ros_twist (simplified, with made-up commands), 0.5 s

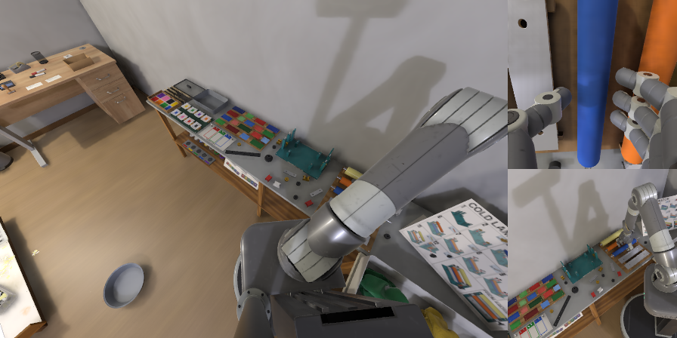R 303 -435 50, 8 -7 -99, 72 -69 10, 51, tips 0 -38 176, 30 36 178, 0 36 178, -30 37 178. Base. Camera 10 150 897, 54 -4 -84, -8 -100 0

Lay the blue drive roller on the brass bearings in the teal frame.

twist: {linear: {x: 0.002, y: -0.002, z: -0.020}, angular: {x: 0.00, y: 0.00, z: 0.00}}
gripper: {position: 0.052}
thumb: {thumb_x: 0.000, thumb_y: 0.000, thumb_z: 0.000}
index: {index_x: 0.000, index_y: 0.000, index_z: 0.000}
middle: {middle_x: 0.000, middle_y: 0.000, middle_z: 0.000}
ring: {ring_x: 0.000, ring_y: 0.000, ring_z: 0.000}
cmd_vel: {linear: {x: 0.000, y: 0.000}, angular: {z: 0.000}}
